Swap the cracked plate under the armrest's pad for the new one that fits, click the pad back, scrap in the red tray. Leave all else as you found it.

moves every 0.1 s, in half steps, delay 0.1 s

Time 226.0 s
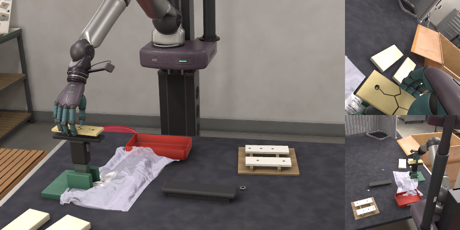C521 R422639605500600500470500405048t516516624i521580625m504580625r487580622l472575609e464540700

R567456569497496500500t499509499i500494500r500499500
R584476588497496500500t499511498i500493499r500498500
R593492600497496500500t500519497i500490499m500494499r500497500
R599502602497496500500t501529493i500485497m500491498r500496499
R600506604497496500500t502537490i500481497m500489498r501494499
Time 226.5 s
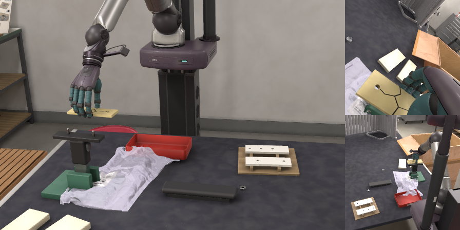C521 R437632620499600497472497404049t516515624i521579625m504579625r487579622l472575609e470524714

R599514605497496500500
R596524602497496500500t502535490l500499500
R594536601497496500500t501532491i499482497r500495499
R590548597497496500500t500528493i500485497m501491498r500496500
R587560594497496500500t500523495i500487498m501492498
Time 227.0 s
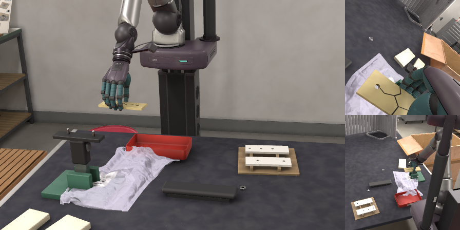C521 R458637641499600494475494403048t516516624i521579625m503579625r487579621l472575609e471516725

R584570588497496500500t499520496i500489499m501493499r500497500
R581578586497496500500t499518497i500490499
R578582583497496500500t499517497i500491499m500494499e466542449
R577586582497496500500e466558432
R567594572497496500500t500521496i500489499m500493499
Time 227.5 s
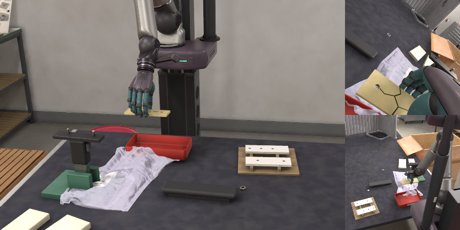C521 R476653659498600492478492403049t516515624i521579625m504579626r487579622l472575609e465523718

R554602557t500525495i499487498m500492498r500496499
R535598539t500527494i499486498
R520580522
R507554513i500486498
R503528506
